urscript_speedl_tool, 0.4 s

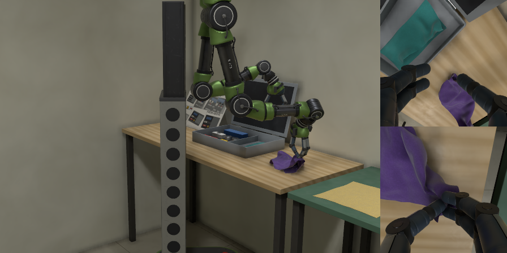R 503 622 2103, 3 100 0, 69 -2 -72, 0, tips 0 -6 145, 12 6 146, -12 4 146. L 447 480 2454, 0 100 0, 97 0 -23, 36, tips 0 27 145, 12 -26 147, -12 -27 147. Base. Camera 712, 0 23 97, 100 0 0

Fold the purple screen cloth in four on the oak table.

speedl(in_tool([0.030, -0.029, -0.141, 0.01, -0.02, 1.00]), a=5) # right
rq_move(255) # right
set_thumb([0.000, 0.000, 0.000]) # right
set_index([0.000, 0.000, 0.000]) # right
set_middle([0.000, 0.000, 0.000]) # right
speedl(in_tool([0.000, 0.000, 0.000, 0.00, 0.00, 0.00]), a=5) # left
rq_move(182) # left
set_thumb([0.000, 0.000, 0.000]) # left
set_index([0.000, 0.000, 0.000]) # left
set_middle([0.000, 0.000, 0.000]) # left
set_base([0.000, 0.000, 0.000])
